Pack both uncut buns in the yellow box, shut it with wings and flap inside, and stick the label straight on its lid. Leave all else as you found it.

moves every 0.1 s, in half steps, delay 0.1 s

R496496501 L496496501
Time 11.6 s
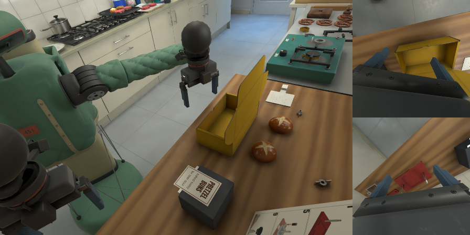C541 R431594289500600500587500549110e311557254 L506604392500600500587500549110e503604505

R498484501
R498466501 L498496501
R496442501
R497422503
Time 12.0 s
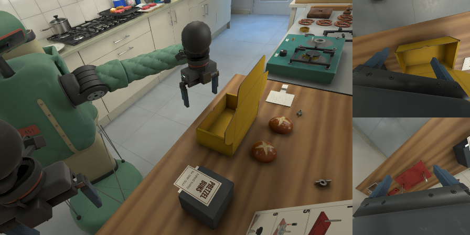C541 R431590289500600500587500549110e311556254 L506604392500600500587500549110e503604505

R497410503 L496496501
R496404501e513446525
R496408499e503424533
R496412499e505428534
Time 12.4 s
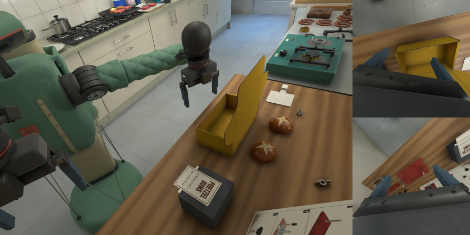C541 R431572289500600500587500549110e312547258 L506604392500600500587500549110e503604505

R496430501e512456523
R498452501
R498470501
R498486501
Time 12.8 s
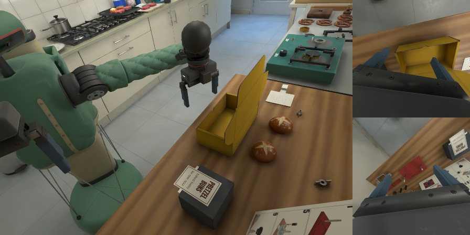C541 R431559289500600500587500549110e311536263 L506604392500600500587500549110e503604505

hold
R496498501
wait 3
R494496502
hold
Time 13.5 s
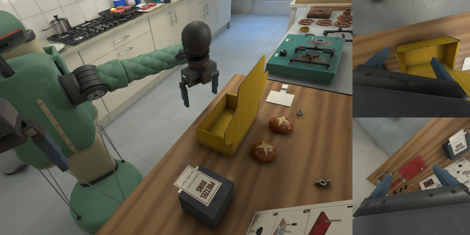C541 R431558289500600500587500549110e312535263 L506604392500600500587500549110e503604505

hold
hold
B500501501
B503505507
B508514517
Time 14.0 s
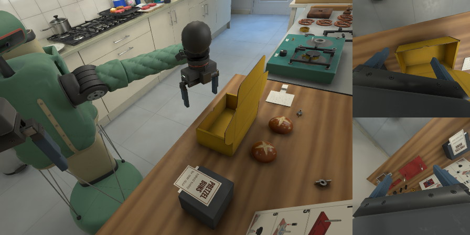C541 R431558289500600500587500549110e312535263 L506604392500600500587500549110e503604505

B513523528
B518532539
B522539548
B524546555
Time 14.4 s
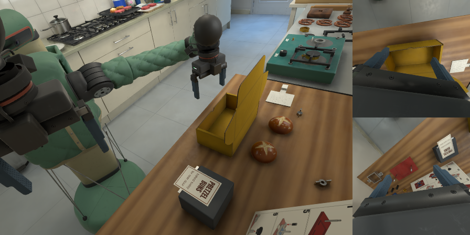C541 R447558296500600500584500554110e335535263 L515604403500600500584500554110e506605519

B526550559
R492494501 B526551561
B525548559
B524546557
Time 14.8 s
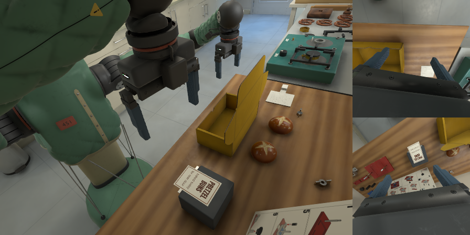C541 R493558322499600500573501568110e382535268 L541605439499600500573500568110e510605548

B521540549
B518534541
B514525530
B509515519
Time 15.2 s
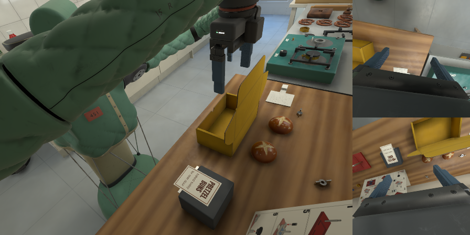C541 R525558348499600500563501578110e423535279 L555605472500600500563500578110e510604575

hold
hold
hold
hold
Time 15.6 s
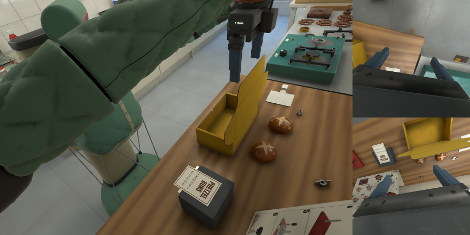C541 R531558354500600500560500580110e432535281 L557604479500600500560500580110e510604581

hold
hold
hold
hold
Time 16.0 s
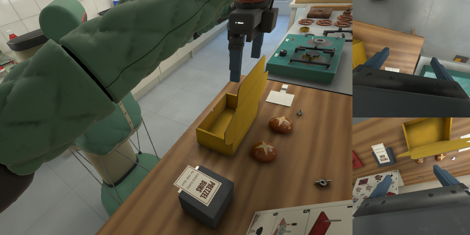C541 R532558355499600500560500580110e433535282 L558605479500600500560500580110e509604581

R502518499501508502494 L496496499
R513544500502514506500
R525570498505522509500
R528582497505528509500e535542505
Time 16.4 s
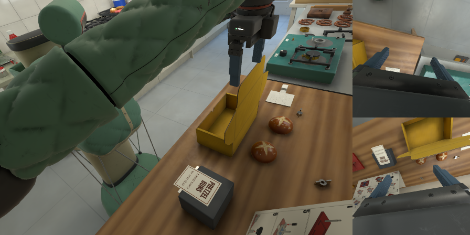C541 R532562355498600500564501577105e434537282 L558604479500600500560500580110e509604581

R530590496505532509500e535544505
R532590495505532509500e536546507
R537590496506534506500e539548508
R539590497506534504500
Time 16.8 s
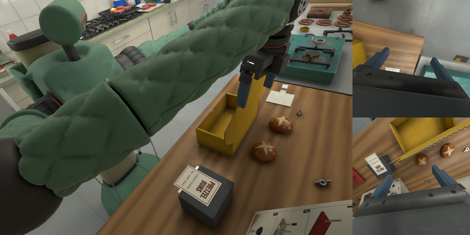C541 R539579354492600505577503564104e439545282 L558605479500600500560500580110e509604581

R538588500505534503500
R536590501505534503500
R532596502506534500500e528554503
R525596504505532496500
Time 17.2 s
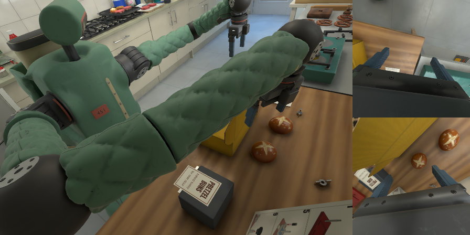C541 R548601354490599512591505540104e445556282 L558605479500600500560500580110e509604581

R513592508503528495500
R508586510503524495500
R503564508503518495500e509538497
R500544506501512497500e509524501
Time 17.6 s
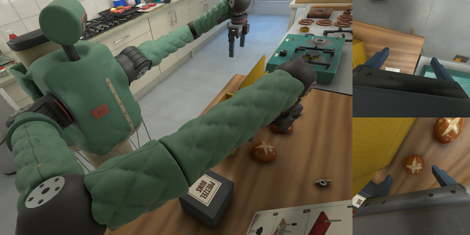C541 R553621355495599516598502520104e447565280 L558605479500600500560500580110e509604581

R499518503501506497500
hold
hold
hold
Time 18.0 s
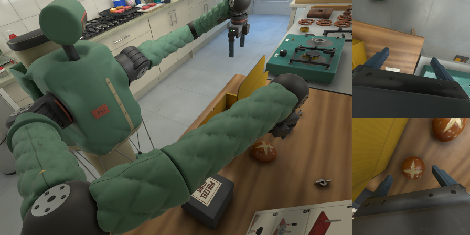C541 R553627356498598517599500515104e447567279 L558605479500600500560500580110e509604581

hold
hold
R498496501
hold
R498496501
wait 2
R497522499 L508500485497508499494
R499546496 L520506470493518498500
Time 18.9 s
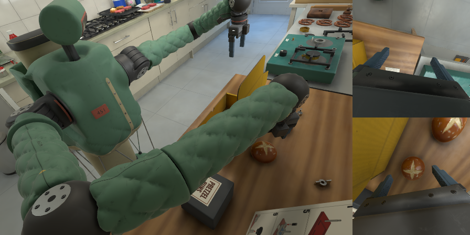C541 R553627356498598517599500515104e447567279 L558605479500600500560500580110e509604581

R499558496 L531512454491528497500
R499550498e512530504 L538514445491534497500
R498544501e513526506 L541514440488538496500
R497538499500500500468e513526506 L541514440488538496500
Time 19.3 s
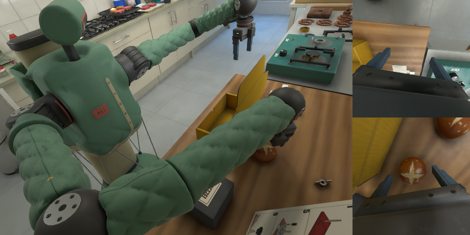C541 R553636356498598517599500515104e448573278 L563607472501600495571503570104e513599578

R498522501 L541514440488538496500
L541514440489538497500
L541514440489538497500
L542514437489538497500
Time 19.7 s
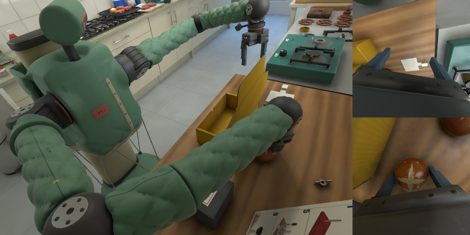C541 R554643356497598517599500515077e448575278 L573611458500599486589506545104e518591574

L543514439489536497500
R496492499 L543512439489538497500e540460455
R496472499 L540514438491538497500
R494448496501500497500 L537514435491540497500
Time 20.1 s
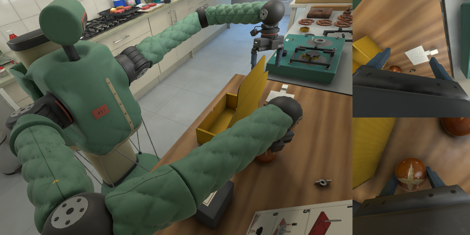C541 R553643356497598517599500515073e448575278 L583615446496598479598508519104e525582566

R482428477507496496500 L531512430491540497500
R462424456513490494500 L526512428491538497500e541444433
R444436439514486491500e435504446 L519510424493538498500
R432448430512484492500e426504443 L512508422493538498500
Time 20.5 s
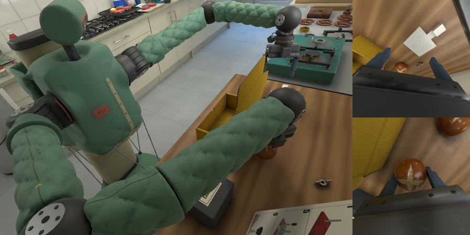C541 R550631351499598522598497518073e441572273 L590619431490596475599507489104e533573555

R425454426508484493500e420506443 L504512418493538498500e542450418
R420462430504482492500e419510447 L498514418493538498500e539450415
R413464436503480491500e415508448 L488510415493540498500e536444408
R403464444501480491500 L479512412495540497500e535450404
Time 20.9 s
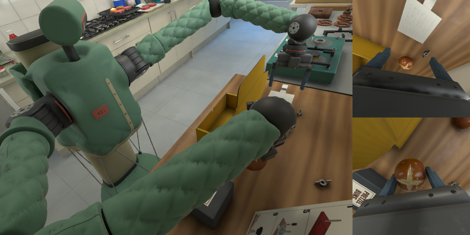C541 R538623338502596527596490527073e423572260 L592621417485595474594505466104e540562540

R396466461499478492500 L468508412495538497500e534464406
R394466485497474491500 L461508414494538500500e532472407
R401470520493472492500 L456510424494538500500e524466414
R410474551489472491500 L453508429495536497500
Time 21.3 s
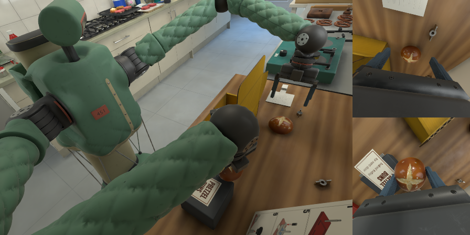C541 R518616328505596528589483542072e403571251 L588624398479595476580503440104e546553524

R438480580485474492500 L457504447496526499500
R467484597483478493500 L467502465496518501500
R498490608484480495500e581466540 L484502484
R517492608484482495500e595464550 L494498494
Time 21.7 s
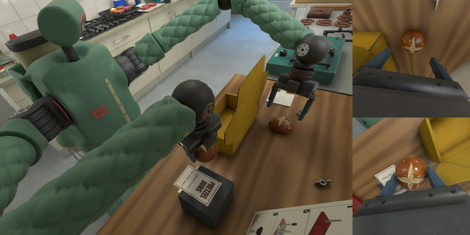C541 R502611343507598519577483561072e402566252 L579626385473594478563500423104e549549513

R532496601485484494500e602468559 L497494499499500498500
R537500591485486494500
R529502568488490496500
R522502547492494496500
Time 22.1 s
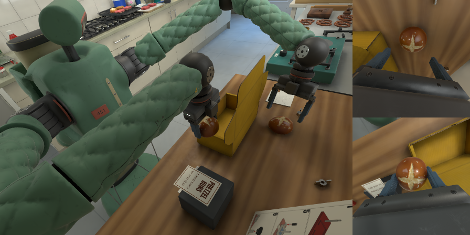C541 R508611364508599509569488572072e421558263 L578626384473594478562500422104e549549512

R510498522497498497500
hold
hold
hold
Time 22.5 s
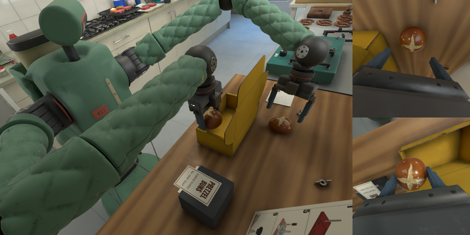C541 R511612370510599505567490574072e428556268 L578626383473594478562500422104e549549512

hold
hold
L496496501
L496494501
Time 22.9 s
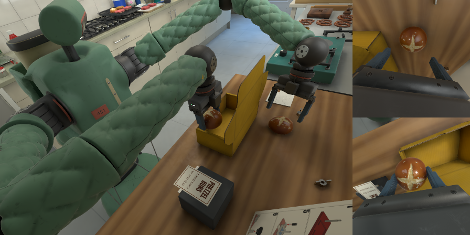C541 R511612370510599505567490574072e428556268 L578626384473594478562500422104e549549512

L496494501
hold
hold
R510498518493496498500 L497520499
R523498539489492497500 L497544499
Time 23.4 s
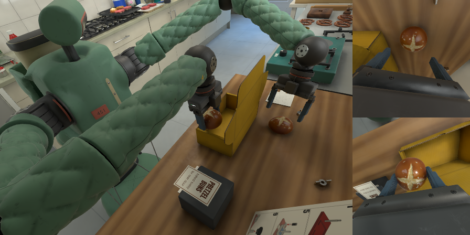C541 R511611370510599505567490574072e428556268 L578626384473594478562500422104e549549513

R539506559482490496500e574476568 L498556501e512510473
R543520559477488495500e578478575 L498552501e508494468
R534548539482490496500e565502554 L496544499e507496470
R520572508491496497500e538532519 L496536499500500500468
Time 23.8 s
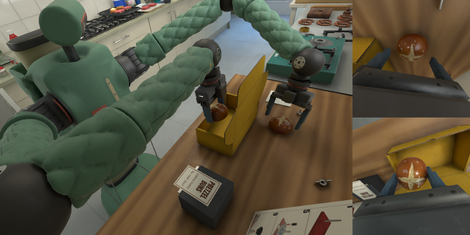C541 R518614380512599494561498579072e440550280 L578637384473594478562500422104e550550510

R509582490e523548499 L495522497
R507574489
R506560494 L498496501
R503546497
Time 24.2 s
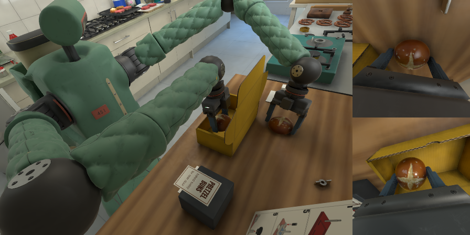C541 R522630380514599490560500580072e446557282 L578642383473594478562500422081e550550508

R503536497
R501532497499500498516 L498492501
R499518498 L497472499
L497450499502496499500
